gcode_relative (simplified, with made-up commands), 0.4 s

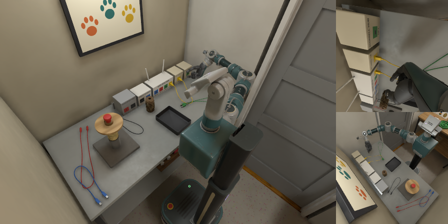R 544 -462 145, 48 86 -15, -9 -13 -99, 14, tips 15 26 124, 15 67 126, 6 43 74, -10 40 66, -21 39 59. Base. Camera -169 475 961, 48 -49 -73, -70 -71 2

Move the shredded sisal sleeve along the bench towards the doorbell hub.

G91 G1 X0.0 Y0.0 Z0.0 A0.0 B0.0 C0.0 S82.9
M100 (thumb) 0.1 -36.3 -0.4
M100 (index) 6.2 36.1 -1.0
M100 (middle) -2.0 47.0 50.3
